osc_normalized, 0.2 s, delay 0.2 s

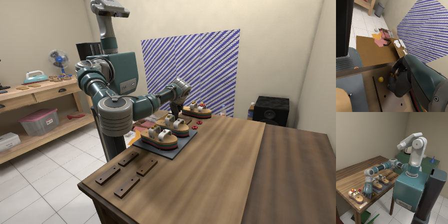R 349 64 16, -2 5 -100, -61 79 5, 2, tips 17 33 106, 18 57 108, 7 43 71, -10 40 63, -21 39 56. Base. Camera 698 -644 390, -44 81 -39, 89 45 -9

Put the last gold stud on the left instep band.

[0.019, -0.062, 0.113, 0.002, 0.000, 0.066, 1.00, 0.000, 0.000, 0.000, 0.000, 0.000, 0.000, 0.000, 0.000, 0.000, 0.000, 0.000, 0.000, -0.002, 0.007, -0.004, 0.000, 0.000, 0.000]
